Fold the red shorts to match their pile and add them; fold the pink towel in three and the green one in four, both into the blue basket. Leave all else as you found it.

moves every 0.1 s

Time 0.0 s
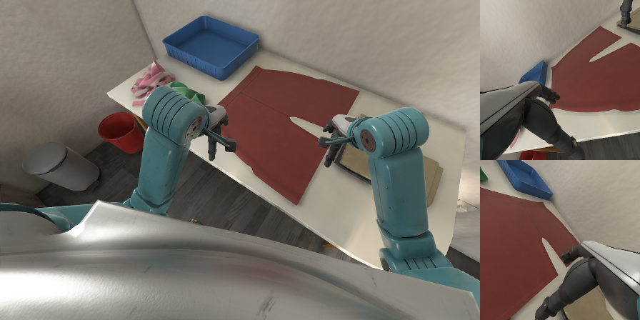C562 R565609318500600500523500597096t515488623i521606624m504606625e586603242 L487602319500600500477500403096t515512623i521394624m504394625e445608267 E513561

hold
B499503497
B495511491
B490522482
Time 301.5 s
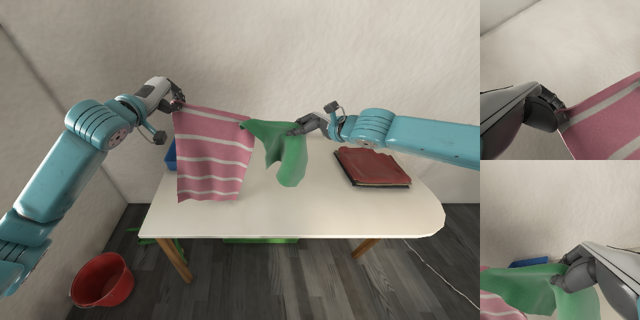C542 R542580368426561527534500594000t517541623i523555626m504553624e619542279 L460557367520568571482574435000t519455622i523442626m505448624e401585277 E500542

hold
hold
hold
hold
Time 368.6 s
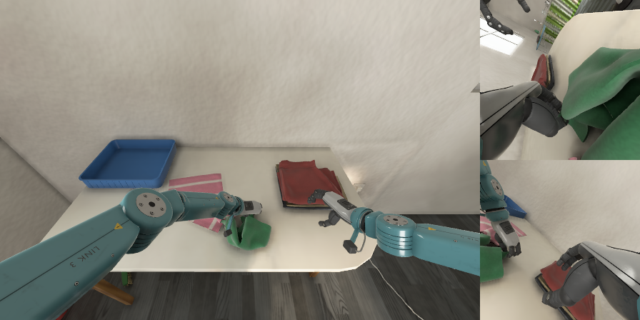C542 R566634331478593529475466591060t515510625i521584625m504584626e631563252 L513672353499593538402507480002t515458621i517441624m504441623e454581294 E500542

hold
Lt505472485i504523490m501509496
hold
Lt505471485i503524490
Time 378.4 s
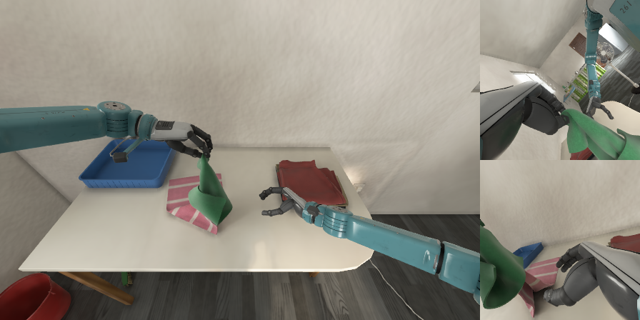C542 R523633338409542500500500600050t515514624i521579625m504579625e612586265 L477582343557582509418556508001t517459623i521443626m503443625e394536287 E500542

hold
hold
hold
hold
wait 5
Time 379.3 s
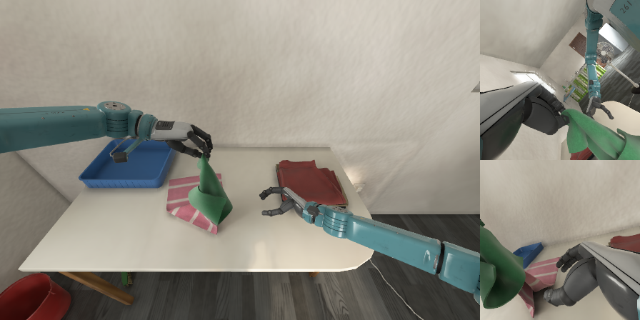C542 R524633338410543500500500600050t515514624i521579625m504579625e612586265 L477582343557582509418556508001t517459623i521443626m503443625e394536287 E500542

R508499499 L503504497
R516498498 L506508494
R520498497 L508510492
R520498497 L508510492
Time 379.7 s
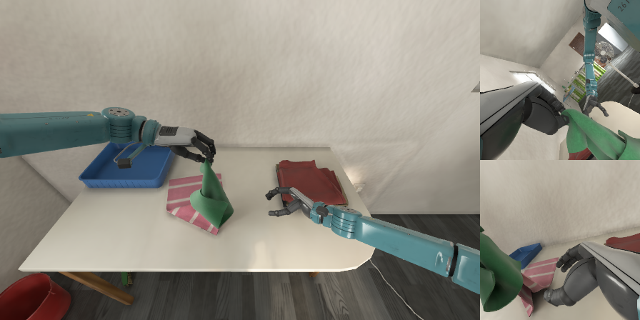C542 R530632337410543500500500600050t515514624i521579625m504579625e615585263 L480585340557582509418556508001t517459623i521443626m503443625e393537287 E500542

R519498497 L507510492
R519498497 L507510493
R519498497 L507510493
R519497497e508497489 L508510492
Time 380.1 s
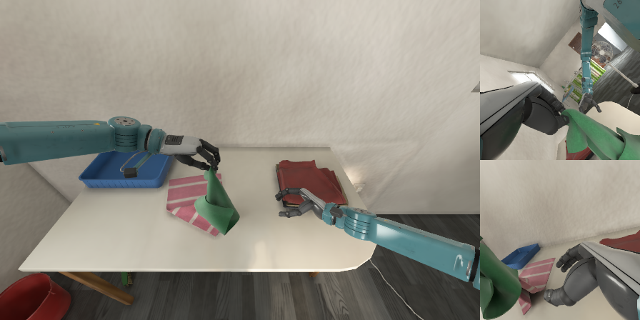C542 R538631335410543500500500600050t515514624i521579625m504579625e619582259 L483589337557582509418556508001t517459623i521443626m503443625e393539287 E500542

R519497497e507497489 L507511492
R519498497e507495491 L507510493
R519498497e507494492 L508510493
R519499497e507494492 L508511492
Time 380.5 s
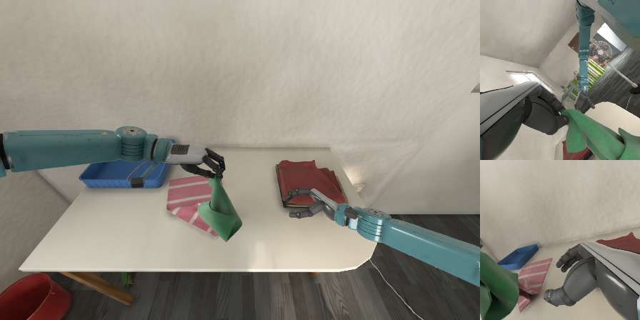C542 R546631334410543500500500600050t515514624i521579625m504579625e622580255 L486594334557582509418556508001t517459623i521443626m503443625e394541288 E500542

R519498497e507493493 L507510493
R519498497e507493493 L507510492
R519498497e506495493 L507510492
R518498498e506494494 L506509493
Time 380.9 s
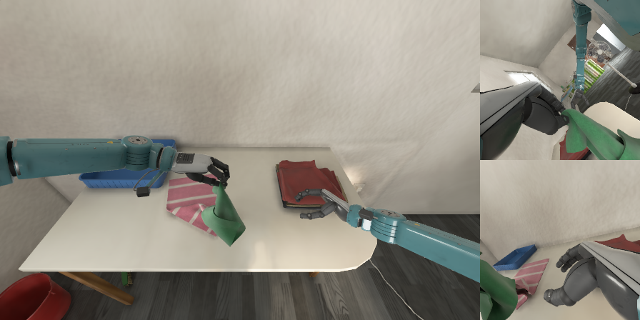C542 R554630333410543500500500600050t515514624i521579625m504579625e625577252 L489598331557582509418556508001t517459623i521443626m503443625e394544288 E500542

R511498499e504495497 L504506496
R504499499e501498499
Re500500499
L500499500
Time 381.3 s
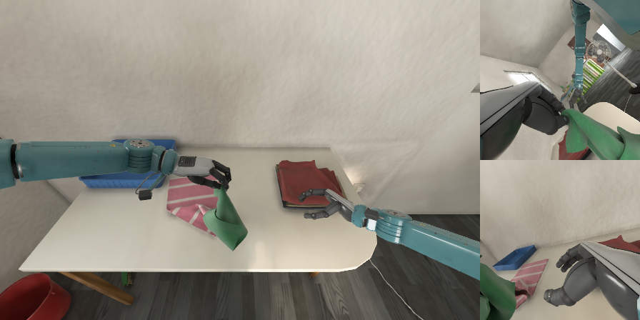C542 R556629333410543500500500600050t515514624i521579625m504579625e626576251 L490599330557582509418556508001t517459623i521443626m503443625e394545288 E500542

R500501500
hold
hold
hold
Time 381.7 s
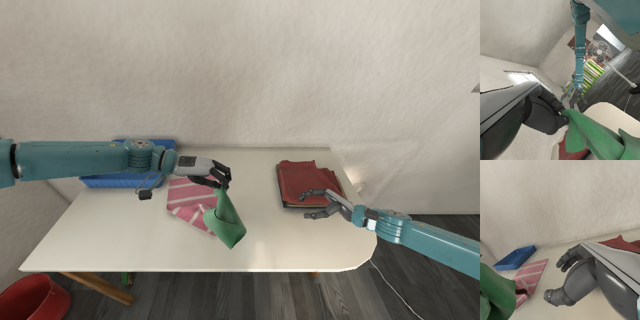C542 R556629333410543500500500600050t515514624i521579625m504579625e626576251 L490599330557582509418556508001t517459623i521443626m503443625e394545288 E500542

hold
B499499500
B494494500
B486485500
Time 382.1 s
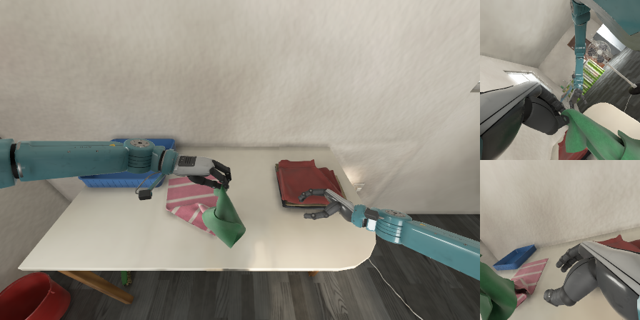C543 R556630332410543500500500600050t515514624i521579625m504579625e626576251 L490599330557582508418556508001t517459623i521443626m503443625e394545288 E500542

B476475501
B468466501
B462460501
B460457500
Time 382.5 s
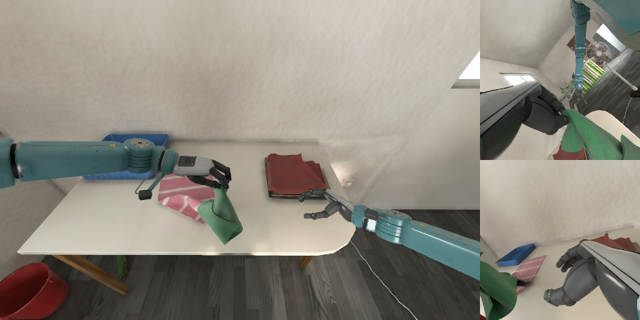C542 R556630333410543500500500600050t515514624i521579625m504579625e624576254 L490599330557582509418556508001t517459623i521443626m503443625e392545290 E500542

B459456500
B461458501
B465463501
B471470501
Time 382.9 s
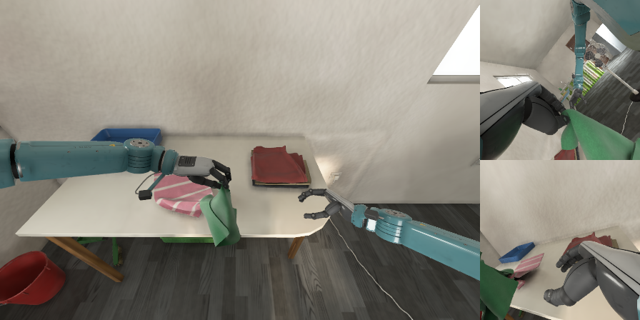C542 R556629333409542500500500600050t515514624i521579625m504579625e624576254 L490599330556582509417556508001t517459623i521443626m503443625e392545290 E500542

B479478500
B489488500
hold
hold
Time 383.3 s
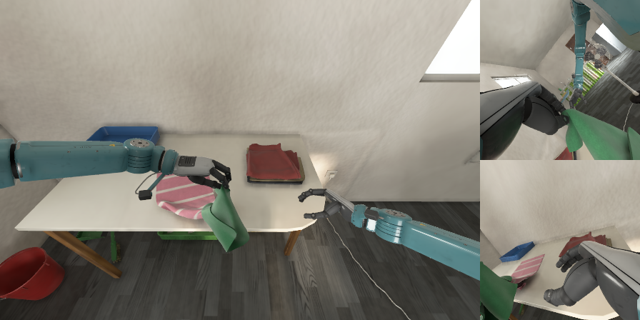C542 R556630333409543500500500600050t515514624i521579625m504579625e626576251 L490599330556582509417556508001t517459623i521443626m503443625e394545288 E500542

hold
hold
hold
hold
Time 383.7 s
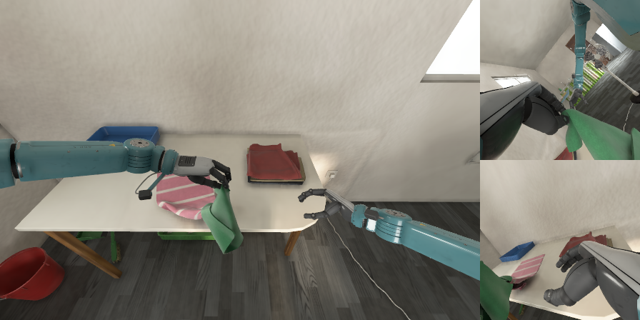C542 R556630333410543500500500600050t515514624i521579625m504579625e626576252 L490599330557582509418556508001t517459623i521443626m503443625e394545288 E500542

hold
hold
hold
hold
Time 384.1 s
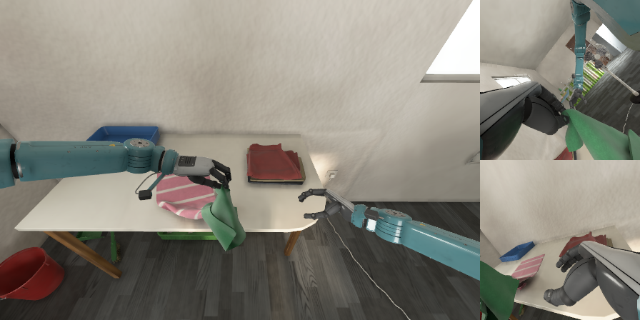C542 R556629333410543500500500600050t515514624i521579625m504579625e626576252 L490599330557582509418556508001t517459623i521443626m503443625e394545288 E500542

hold
hold
hold
hold
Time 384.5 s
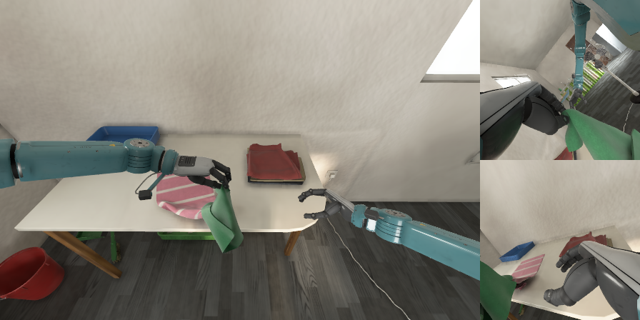C542 R556630333410543500500500600050t515514624i521579625m504579625e626576251 L490599330557582509418556508001t517459623i521443626m503443625e394545288 E500542

hold
hold
hold
hold
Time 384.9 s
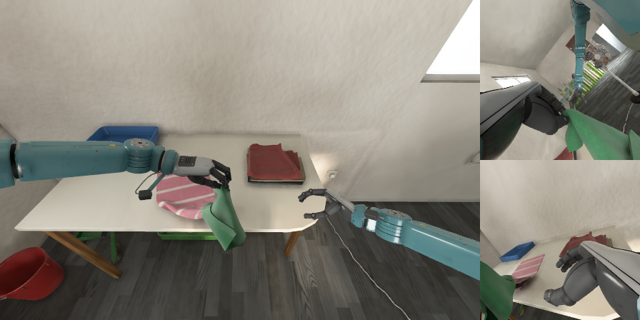C542 R556629333410543500500500600050t515514624i521579625m504579625e626576251 L490599330557582509418556508001t517459623i521443626m503443625e394545288 E500542

hold
hold
hold
hold
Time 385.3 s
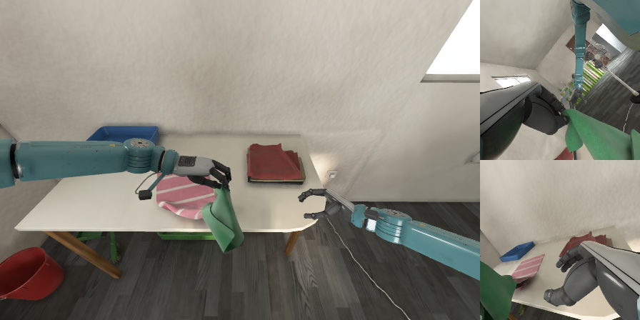C542 R556630333410543500500500600050t515514624i521579625m504579625e626576251 L490599330557582509418556508001t517459623i521443626m503443625e394545288 E500542

hold
hold
hold
hold
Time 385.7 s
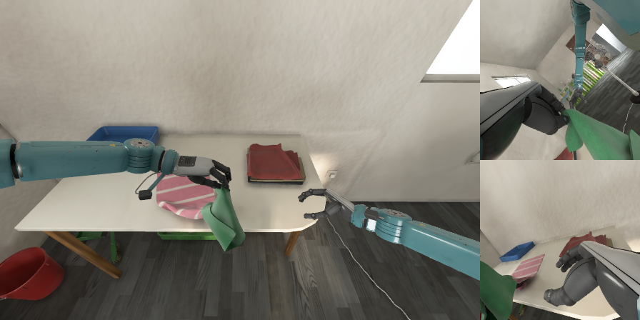C542 R556629333410543500500500600050t515514624i521579625m504579625e626576251 L490599330557582509418556508001t517459623i521443626m503443625e394545288 E500542

hold
hold
hold
hold
hold
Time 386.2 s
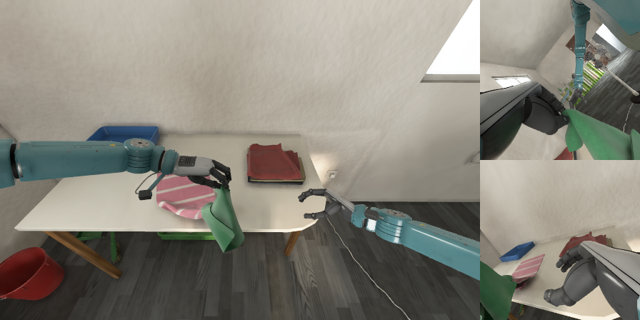C542 R556630333410543500500500600050t515514624i521579625m504579625e626576251 L490599330557582509418556508001t517459623i521443626m503443625e394545288 E500542

hold
hold
hold
hold
hold
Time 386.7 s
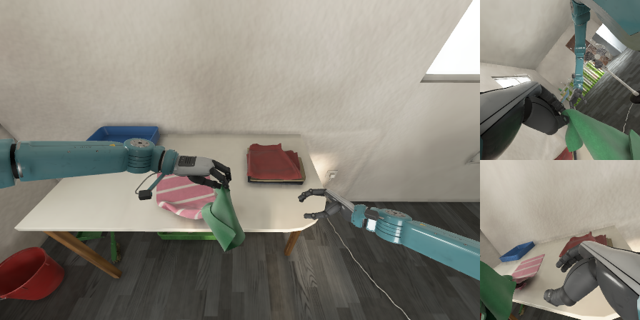C542 R556630333410543500500500600050t515514624i521579625m504579625e626576251 L490599330557582509418556508001t517459623i521443626m503443625e394545288 E500542

hold
hold
hold
hold
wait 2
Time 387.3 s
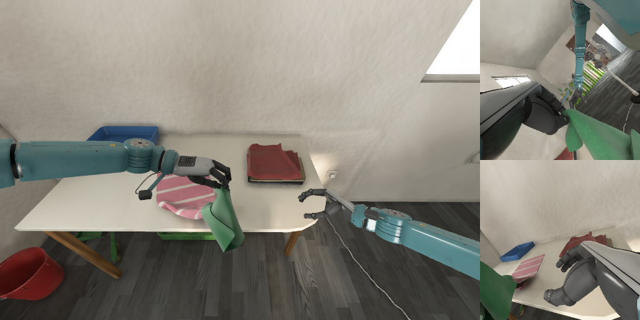C542 R556630333410543500500500600050t515514624i521579625m504579625e626576251 L490599330557582509418556508001t517459623i521443626m503443625e394545288 E500542

L500500499 B501500500
L500500497 B503500500
L500500494 B506501500
L500500492 B508501500
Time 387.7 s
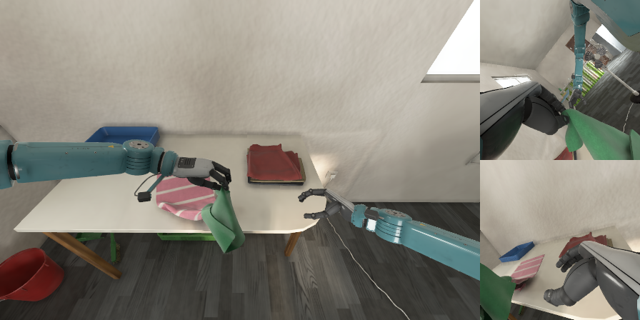C542 R556629333410543500500500600050t515514624i521579625m504579625e626576251 L490599328557582509418556508001t517459623i521443626m503443625e394545287 E500542

L500500491 B509501500
L501500489 B511500500
L501500487 B513501500
L501500486 B514501500
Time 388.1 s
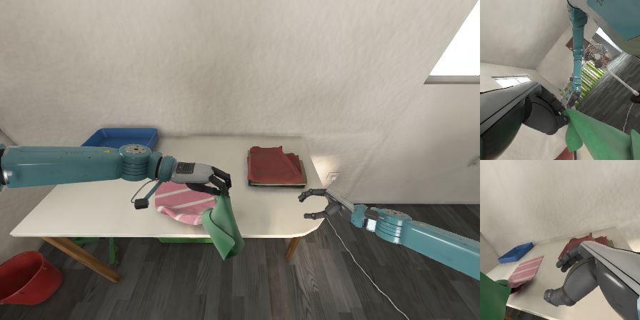C542 R556630333409543500500500600050t515514624i521579625m504579625e626576251 L490599324556582509417556508001t517459623i521443626m503443625e391545285 E500542

L500500485 B514501500
L501500484 B515501500
L502500483 B515501500
L501500484 B515501500
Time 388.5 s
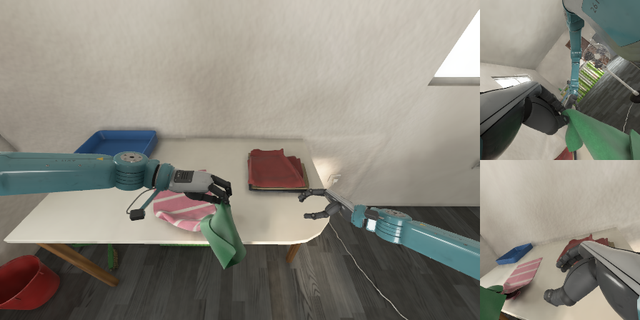C542 R556630333410543500500500600050t515514624i521579625m504579625e626576251 L491599317556582509417556508001t517459623i521443626m503443625e389545283 E500542

L500500485 B515501500
L500499486 B514501500
L501500487 B513501500
L501500488 B511500500
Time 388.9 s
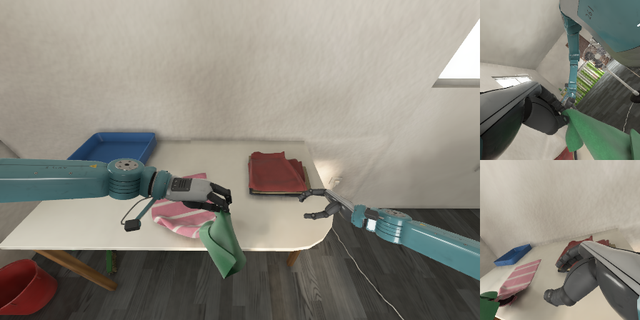C542 R556630333410543500500500600050t515514624i521579625m504579625e626576251 L491599311557582509418556508001t517459623i521443626m503443625e387545280 E500542

L501500489 B509500499
L501500492 B508500500
L500500494 B506501500
L500500496
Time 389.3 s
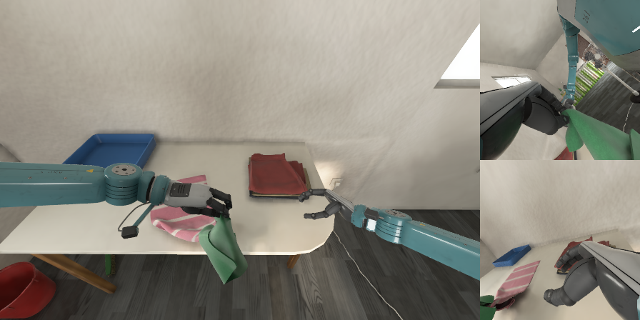C542 R556630332410543500500500600050t515514624i521579625m504579625e626576251 L491599308557582509418556508001t517459623i521443626m503443625e386545279 E500542

B501500500
L500499498
hold
hold
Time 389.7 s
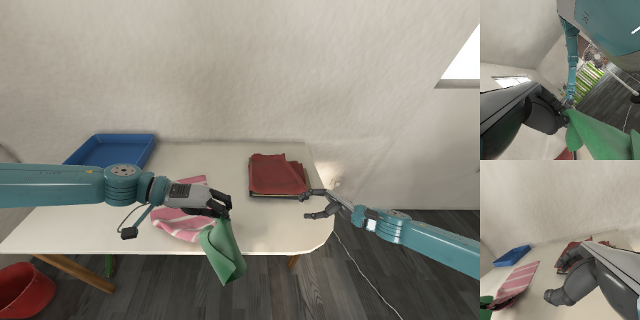C542 R556630333410543500500500600050t515514624i521579625m504579625e626576251 L491599307557582509418556508001t517459623i521443626m503443625e385545280 E500542

hold
hold
hold
hold
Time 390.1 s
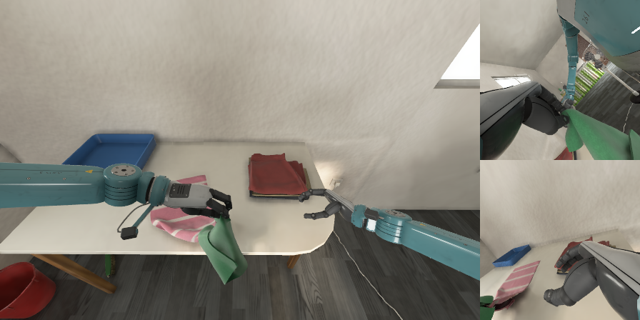C542 R556630333410543500500500600050t515514624i521579625m504579625e626576251 L491599307557582509418556508001t517459623i521443626m503443625e385545280 E500542

hold
hold
hold
hold
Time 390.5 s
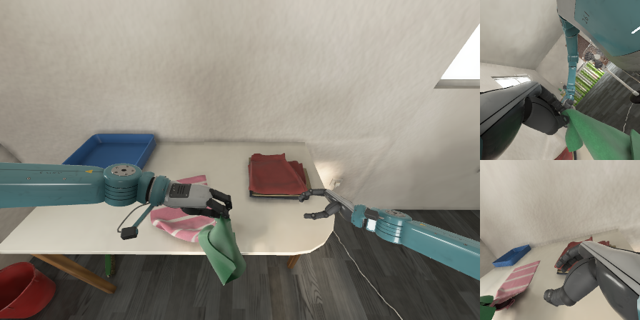C542 R556630333410543500500500600050t515514624i521579625m504579625e626576251 L491599307557582509418556508001t517459623i521443626m503443625e385545280 E500542

hold
hold
hold
R494500500504494498500
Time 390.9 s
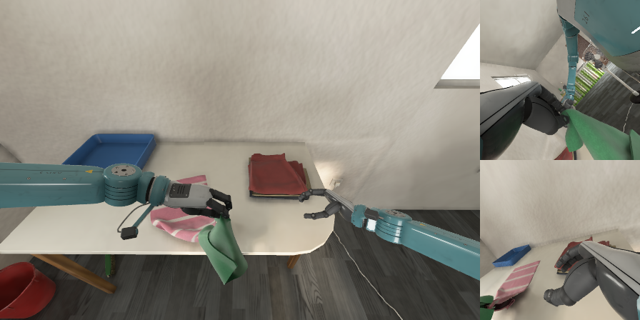C542 R556630332410543500499500600050t515514624i521579625m504579625e626576251 L491599307557582509418556508001t517459623i521443626m503443625e385545280 E500542

R489500501509488497500t500501500
R486499502511485496500i500499500m500499500
R485499502511485496500i500499500m499500500
R485499501511486496500m500499500
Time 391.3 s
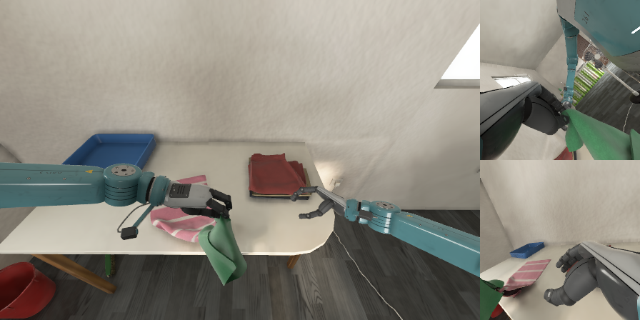C542 R550630333414549488478485596049t515515624i521579625m504579625e623578257 L491599307557582509418556508001t517459623i521443626m503443625e385545280 E500542

R485500501510486496500m500500501
R484500501510485496500t500504500i500497500m500499500
R483499501511485496500t500501500i500499500
R483500501511486496500m500499500
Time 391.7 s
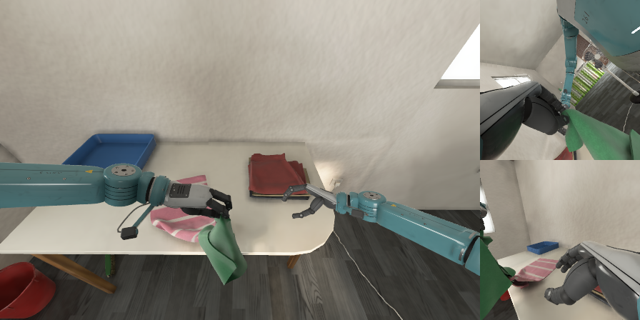C542 R543630333420557479457472586046t515517624i521577625m504578625e618580263 L491599307557582509418556508001t517459623i521443626m503443625e385545280 E500542

R483500501511486495500t499500500i500499500
R483500500511485495500t500499500i500499500m500499500
R482500500510485496500t500501500
R481500500510485496500m500499500
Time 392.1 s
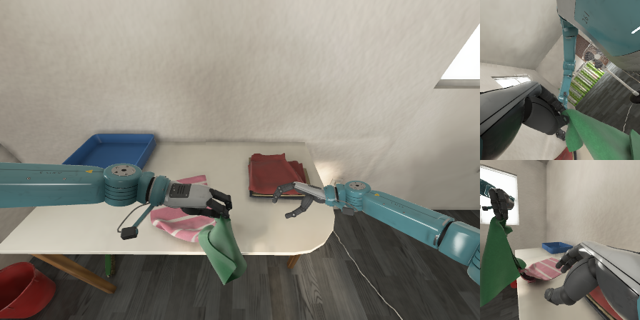C542 R536630332430565472438463570046t515517624i521576625m504577625e612581271 L491599307557582509418556508001t517459623i521443626m503443625e385545280 E500542

R481500500511486496500
R481501500511486496500m500499500
R481501500511485496500
R480501500510485495500i500499500m500499500
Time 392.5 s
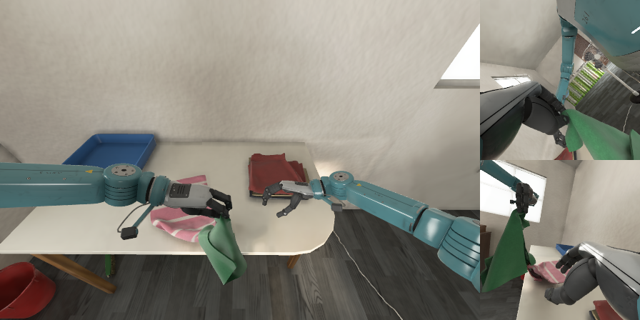C542 R529631332440574469423458548044t515517624i521576625m504576625e605581278 L491599307557582509418556508001t517459623i521443626m503443625e385545280 E500542

R480501499510486495500
R480500499511486496500t500505500i500497500m500498500
R480501499510486496500t500501500i500499500m500499500
R480502499507487495500
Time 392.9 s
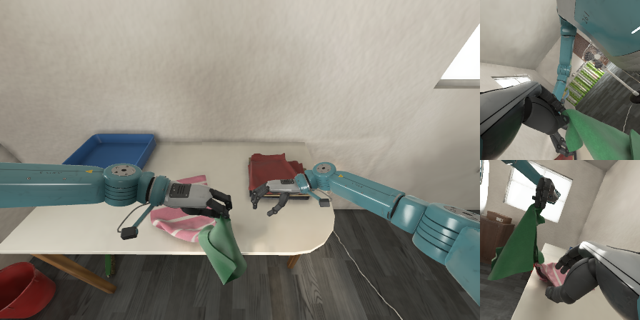C542 R520632332452582469413458525040t515520624i521574625m504575625e597580284 L491599307557582509418556508001t517459623i521443626m503443625e385545280 E500542

R479503499505488495500i500501500
R478505497503489495500
R478507496503489495500
R477508495503490495500
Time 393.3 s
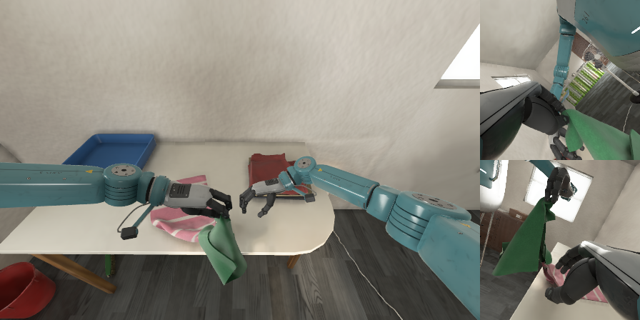C542 R512634331463587466407464508042t515519624i521575625m504575625e587579291 L491599307557582509418556508001t517459623i521443626m503443625e385545280 E500542

R476509495503490495500
R476511494503489495500
R475511494503489495500
R475512493503490495500
